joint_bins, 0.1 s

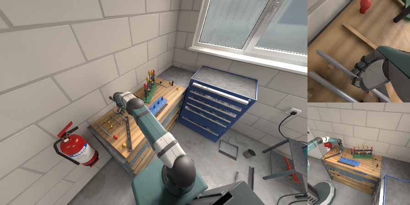R joints -12 71 50 52 78, 726 178 50, -16 57 -81, 38 -72 -58, 6, tips 15 36 124, 24 57 125, 5 58 125. Torso joints 710. Base. Head -25 45. Camera 14 139 835, 64 -30 -71, -42 -91 0

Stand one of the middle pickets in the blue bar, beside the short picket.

130 117 145 116 129 0 128 128 128 128 128 128 128 128 128 128 128 128 128 128 128
